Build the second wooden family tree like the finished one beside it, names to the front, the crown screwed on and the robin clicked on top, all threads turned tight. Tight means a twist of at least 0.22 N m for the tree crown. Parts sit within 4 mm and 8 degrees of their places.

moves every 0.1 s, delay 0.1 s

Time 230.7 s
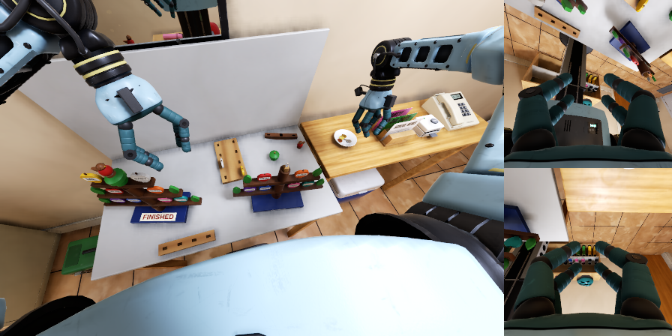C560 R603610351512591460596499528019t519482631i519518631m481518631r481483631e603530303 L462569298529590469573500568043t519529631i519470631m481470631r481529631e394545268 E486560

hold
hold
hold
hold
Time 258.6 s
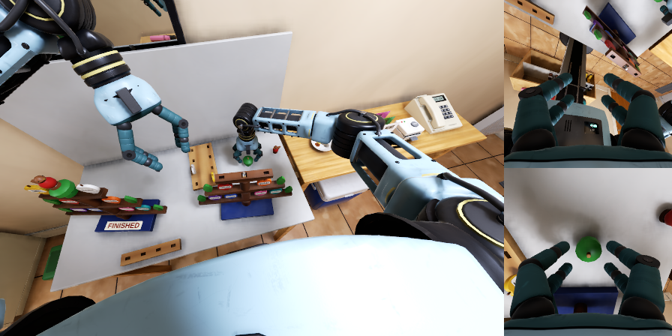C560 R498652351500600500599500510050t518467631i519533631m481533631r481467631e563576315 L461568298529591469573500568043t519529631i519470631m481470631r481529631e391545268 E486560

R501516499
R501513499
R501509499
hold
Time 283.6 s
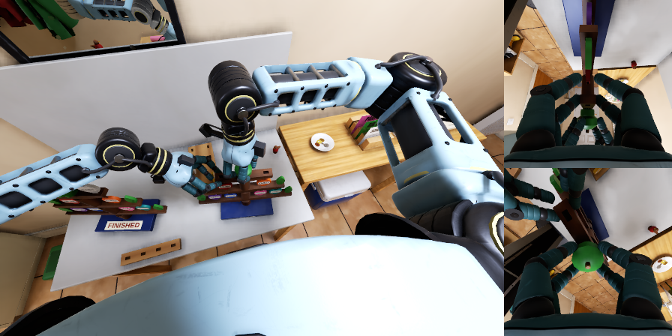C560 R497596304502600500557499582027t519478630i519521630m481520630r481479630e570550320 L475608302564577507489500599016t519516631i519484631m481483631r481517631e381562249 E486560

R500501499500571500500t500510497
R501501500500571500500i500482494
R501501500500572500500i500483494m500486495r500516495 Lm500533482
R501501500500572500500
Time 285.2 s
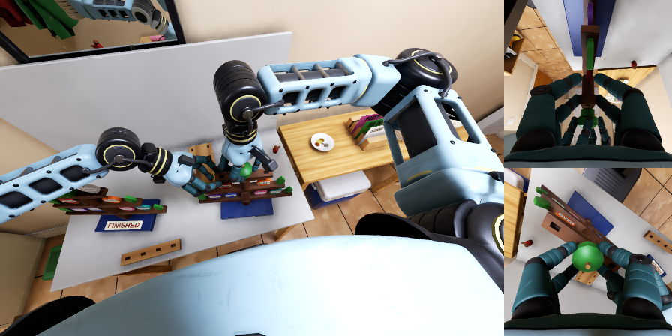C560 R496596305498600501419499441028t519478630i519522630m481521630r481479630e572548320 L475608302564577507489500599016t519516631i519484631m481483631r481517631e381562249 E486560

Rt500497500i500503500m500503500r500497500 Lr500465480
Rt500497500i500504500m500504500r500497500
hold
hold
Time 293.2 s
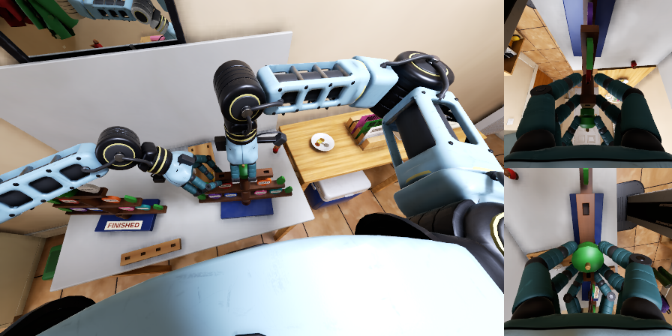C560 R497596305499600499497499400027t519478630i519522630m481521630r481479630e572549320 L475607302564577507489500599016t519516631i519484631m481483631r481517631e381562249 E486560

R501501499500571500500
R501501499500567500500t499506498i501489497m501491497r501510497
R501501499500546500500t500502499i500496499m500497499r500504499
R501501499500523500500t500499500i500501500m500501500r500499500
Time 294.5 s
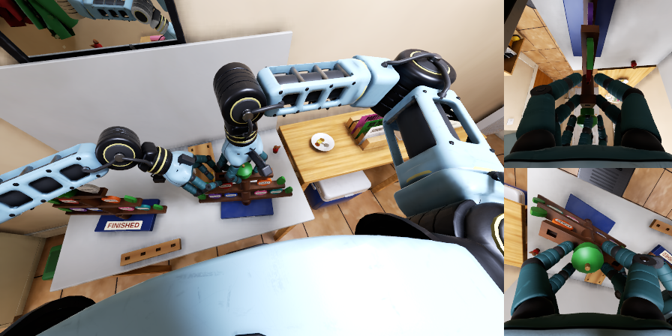C560 R497596305499600501421499439038t519472631i519527631m481527631r481473631e572548320 L475607302564577507489500599016t519516631i519484631m481483631r481517631e381562249 E486560

R500500499500435500500i500501500
R501500499500434500500
R501499499500434500500
R501499499500434500500
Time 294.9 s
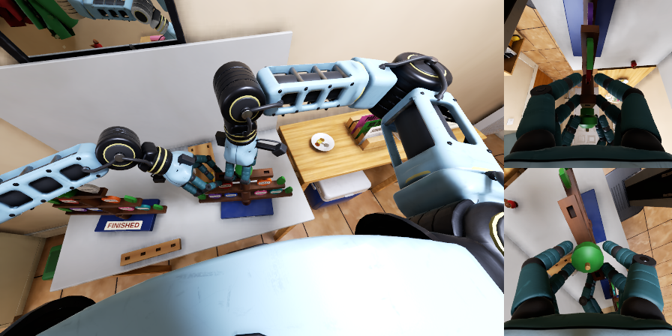C560 R497596304499600499497499400040t519472631i519528631m481528631r481472631e572550320 L475607302564577507489500599016t519516631i519484631m481483631r481517631e381562249 E486560

R500499499500433500500e500499501
R500500499500433500500
R501499499500434501500
R501499499500434501500
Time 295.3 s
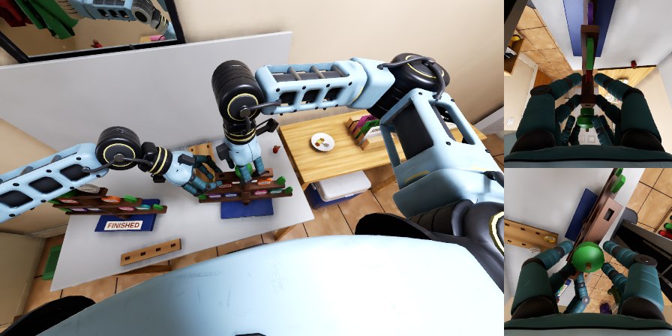C560 R496596304500600498572498431040t519472631i519528631m481528631r481472631e571550320 L475607302564577507489500599016t519516631i519484631m481483631r481517631e381562249 E486560

R501499499500434500500
R501500499501434500500
R501500499501434500500
R501499499500434501500
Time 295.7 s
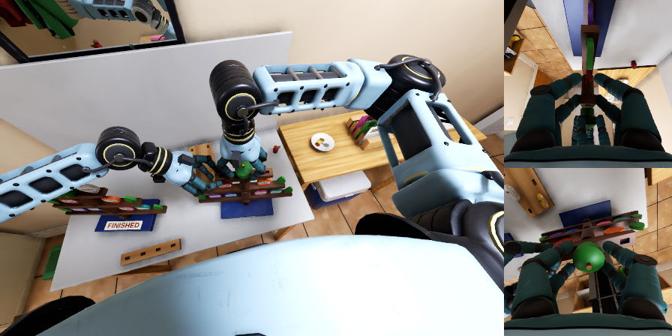C560 R497596304502600499600499507040t519472631i519528631m481528631r481472631e570551320 L475607302564577507489500599016t519516631i519484631m481483631r481517631e381562249 E486560

R501499499500434500500
R501499499500434500500
R501500499500434500500
R501500499500434500500e501498500
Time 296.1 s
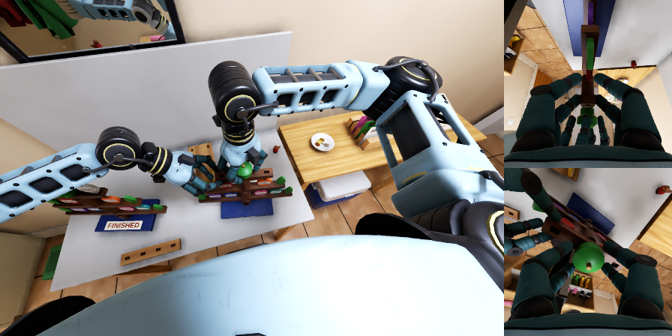C560 R497596304502600500562499578040t519472631i519528631m481528631r481472631e569552320 L475607302564577507489500599016t519516631i519484631m481483631r481517631e381562249 E486560

R501499499500434500500
R501499499500433501500
R501499499500433501500
R501500500500434500500
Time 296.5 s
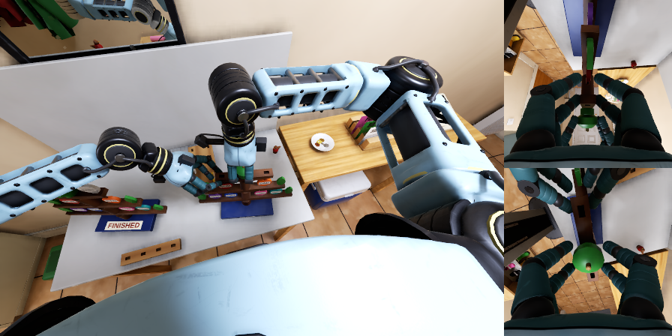C560 R497596304501600501494499600040t519472631i519528631m481528631r481472631e570551320 L475608302564577507489500599016t519516631i519484631m481483631r481517631e381562249 E486560

R501500500500434500500
R501499499500434500500
R501499499500438500500
R501499499500457500500
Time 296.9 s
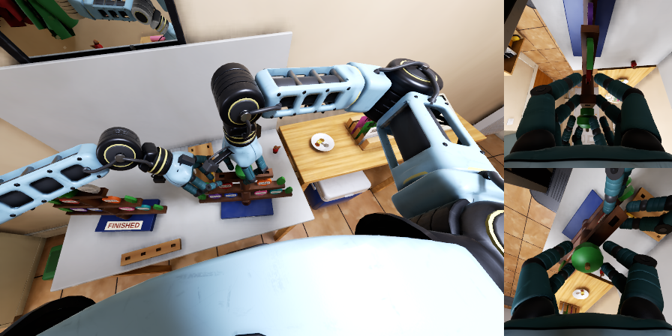C560 R497596305500600501416499554040t519472631i519528631m481528631r481472631e571552320 L475608302564577507489500599016t519516631i519484631m481483631r481517631e381562249 E486560

R500500499500479500500
hold
hold
hold
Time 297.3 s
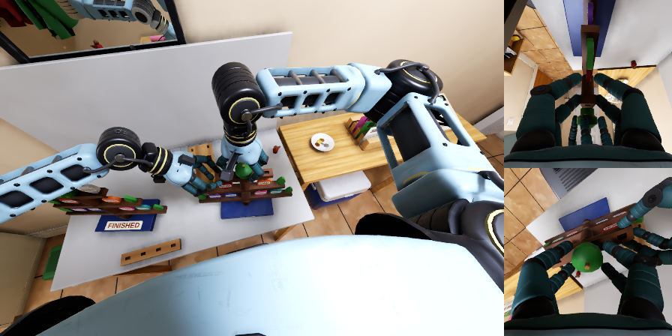C560 R496596305499600501404499529040t519472631i519528631m481528631r481472631e571553320 L475608302564577507489500599016t519516631i519484631m481483631r481517631e381562249 E486560

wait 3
R502499499 L500500500
Rt499505500i500495500m500495500r500504500
hold
Rt500505500r500504500 L501499500
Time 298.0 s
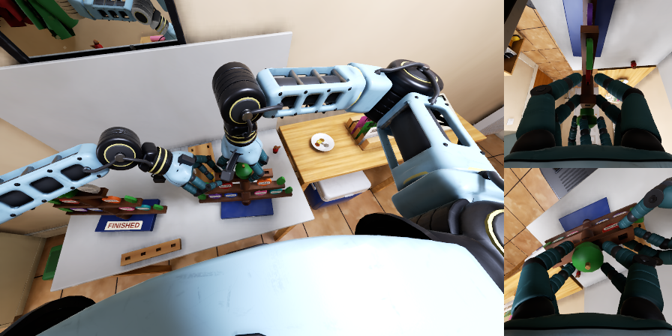C560 R497596305499600501404499529036t519474631i519526631m481526631r481473631e571552320 L475608303564577507489500599016t519516631i519484631m481483631r481517631e381562249 E486560

Rt500504500i500496500m500496500r500504500
Rt500505499i500494499m500493499r500506499
Rt500513495i500481493m500480493r500519493
R501500500500503500500t500520492i500471487m500470487r500529487
R501501500500523500500t500517493i500475489m500475489r500525489
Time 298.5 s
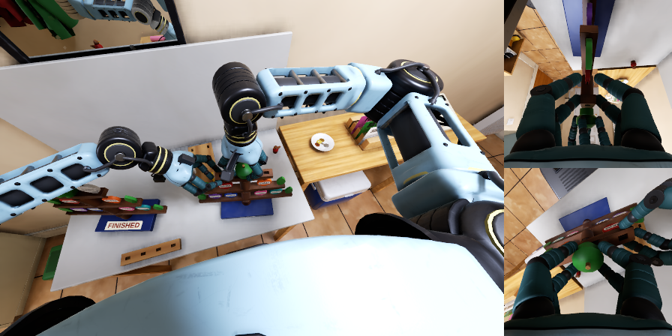C560 R497596305499600501404499529025t519479630i519521630m481521631r481478630e571552320 L475608303564577507489500599016t519516631i519484631m481483631r481517631e381562249 E486560

R500501500500545500500t500511496i500484494m500483493r500517494
R500501499500560500500t499509497i500485495m500484494r500515495
R501501499500565500500t499510497i500483494m500482494r500517494
R501501500500566500500t499512496i500481493m500480492r500520493
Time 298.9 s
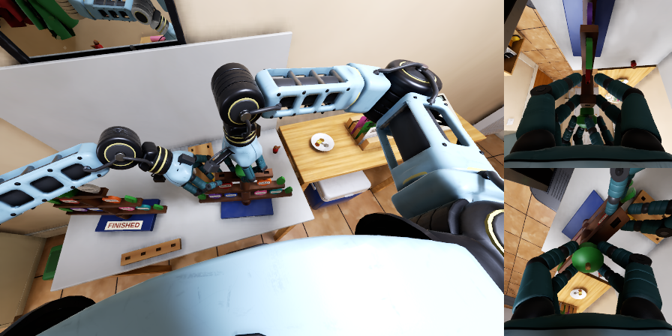C560 R497596305500600501434499575025t519480630i519521630m481521630r481479630e570553320 L475608303564577507489500599016t519516631i519484631m481483631r481517631e381562250 E486560

R501501500500566500500t499514495i500478491m500477491r500522491e498497500
R501501499500566500500
R501501499500566500500
R501501499500566500500r500522492
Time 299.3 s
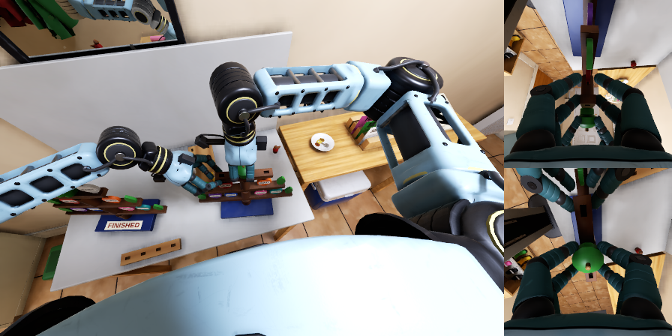C560 R497596305501600501521499598024t519480630i519520630m481521630r481479630e570551320 L475607303564577507489500599016t519516631i519484631m481483631r481517631e381562250 E486560

R501501499500566500500
R501501499500566500500
R501501499500566500500
R501501499500566500500
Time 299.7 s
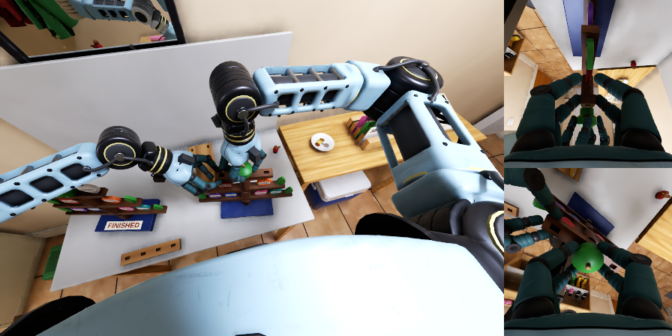C560 R497596305502600500580499559024t519480630i519520630m481521630r481479630e570551320 L475608303564577507489500599016t519516631i519484631m481483631r481517631e381562249 E486560

R501501499500566500500
R501501499500566500500
R501501499500566500500
R501501499500566500500i501479492m501478491r501521492e504496500
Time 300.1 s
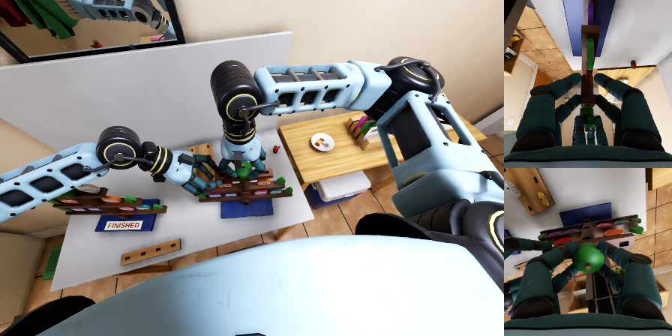C560 R497596305501600499598499481024t519480630i519520630m481521630r481479630e570551320 L475608303564577507489500599016t519516631i519484631m481483631r481517631e381562249 E486560

R501501499500566500500
R501501499500567500500
R500501499500567500500
R500501499500567500500
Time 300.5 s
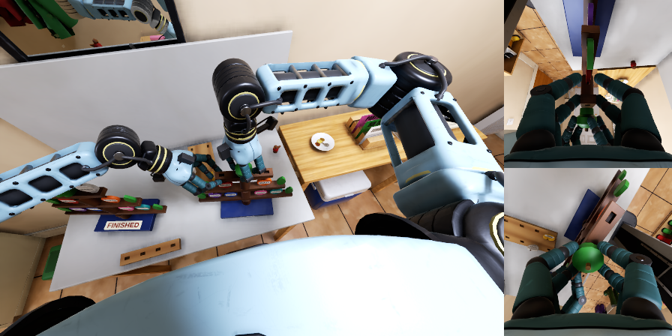C560 R497596305500600499552499415024t519480630i519520630m481521630r481479630e571549320 L475607303564577507489500599016t519516631i519484631m481484631r481517631e381562249 E486560

R500501499500566500500
R500501499500567501500
R500501499500563501500
R501501499500544500500
